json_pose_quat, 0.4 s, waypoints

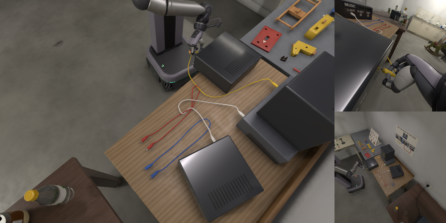R 484 -151 805, 47 6 -88, 13 -99 0, 1, tips 14 29 90, 15 47 92, 6 38 53, -9 37 47. Base. Camera 966 -600 1560, -35 19 -92, 50 86 -2
{"arm": {"position": [0.484, -0.151, 0.805], "rotation": [0.014, -0.967, -0.063, -0.246], "gripper": 0.001, "thumb": [0.014, 0.029, 0.090], "index": [0.015, 0.047, 0.092], "middle": [0.006, 0.038, 0.053], "ring": [-0.009, 0.037, 0.047]}, "base": [0.000, 0.000, 0.000]}

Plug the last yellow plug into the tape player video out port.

{"arm": {"position": [0.496, -0.148, 0.805], "gripper": 0.000, "thumb": [0.018, 0.045, 0.081], "index": [0.019, 0.032, 0.082]}}
